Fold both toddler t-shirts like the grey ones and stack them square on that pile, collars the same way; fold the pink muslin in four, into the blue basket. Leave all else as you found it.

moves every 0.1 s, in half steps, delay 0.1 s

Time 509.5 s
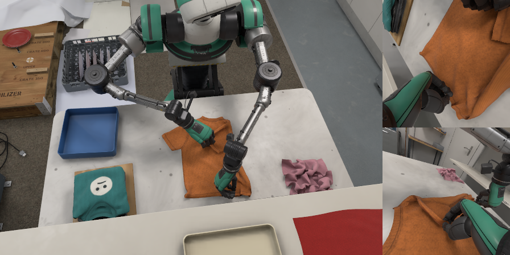C558 R525768400525596513581486443000t513546621i517558626m504556625r487549622l472552609e414721440 L547766344554580474584450519000t513454621i524448626m502449626r487449622l473447610e578708432

L503494501500498504500t499510502i501493502m500493501r500496500l499494500
L507490501500496509500t499520502i502484502m499484502r500485501l499485500
L513486500502494514500t500523502i500481502m500484501r500483501l500483500e524490504
L516482501503492521500t501516501i499491499m501488500r501489499l500490500
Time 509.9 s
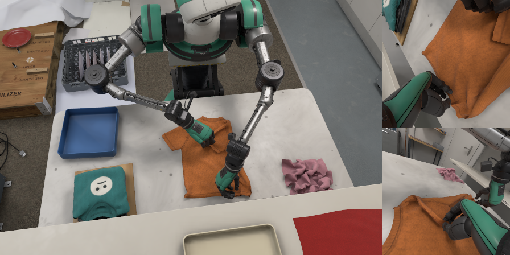C558 R525768400525596513581486443000t513546621i517558626m504556625r487549622l472552609e414721440 L548765344551583475586453521013t512467623i525439628m501439628r487440622l472438610e580708432

L521480503504490522500i499492498m501493499r501495499l501492499
L526486503505490524500t501502500i498495498m501496498r500496499
L528490502503490525500t501500501i498495499m501498499
L530492503503490525500i498498499m501499499l500499500
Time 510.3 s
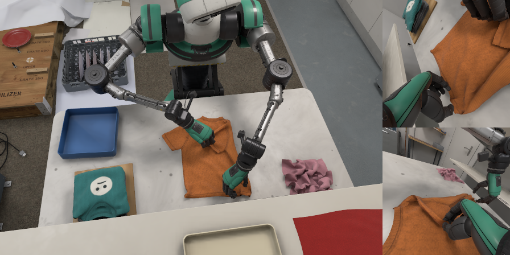C558 R525768400525596513581486443000t513546621i517558626m504556625r487549622l472552609e414721440 L552762344537591481591468526034t513479623i523430627m503429626r488431622l473427609e588707433

L534494506504492527500t501499501
L537500509504494527500t502499501i499501499r500499500
L540504510504496527500
L538506506506496526500t501499500
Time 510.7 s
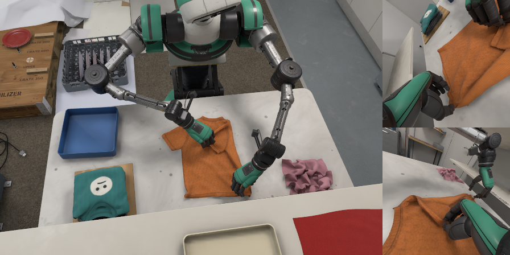C558 R525768400525596513581486443000t513546621i517558626m504556625r487549622l472552609e414721440 L559761346519597484594486530034t514478625i521429626m503429626r488429622l473427609e597710437

L529510504504496522500
L517518503503496516500
L508526503502498510500
L503524501502500504500
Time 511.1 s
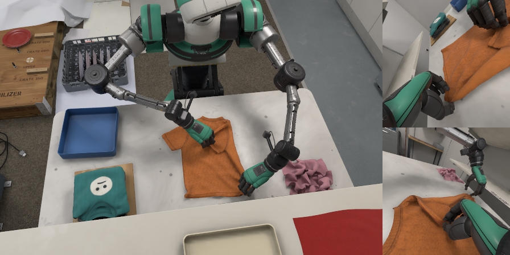C558 R525768400525596513581486443000t513546621i517558626m504556625r487549622l472552609e414721440 L564765347505599487594500533033t515477624i521429626m503429626r488428622l473427609e602715439

L500514500
hold
hold
hold
L500502500
